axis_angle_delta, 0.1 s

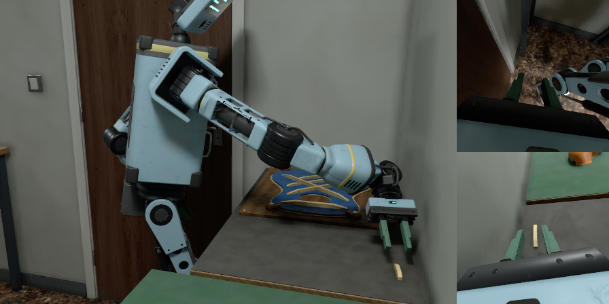R 432 -681 911, -29 -78 -55, -94 34 2, 36. L 74 281 628, 56 -32 -76, -50 -87 -1, 36. Base. Camera -171 -1460 1360, 23 94 -24, 97 -24 0

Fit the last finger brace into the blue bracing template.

right position: 0.2 -0.5 -1.3; rotation: -0.62 -0.05 -0.79 1.0
left position: 0.0 0.0 0.0
base: 0.0 0.0 0.0
